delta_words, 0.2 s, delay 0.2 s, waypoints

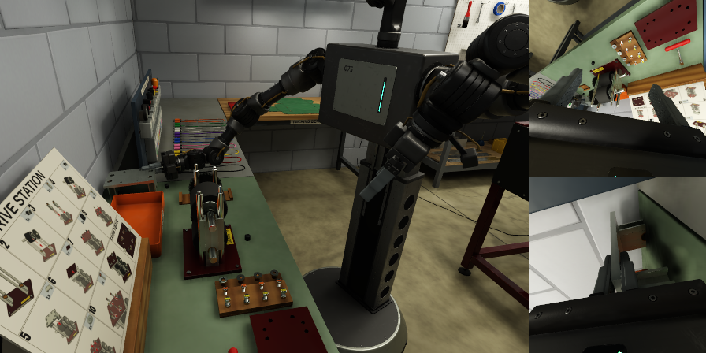R -454 561 1179, -88 7 -47, 6 100 3, 10. L 226 271 556, -40 88 25, -54 0 -84, 100. Camera 1394, 2 43 90, 100 -4 0

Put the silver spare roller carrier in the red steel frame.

R right 20 up 50 near 20 tipnear 3 ccw 7 tipleft 4 close 10 L right 0
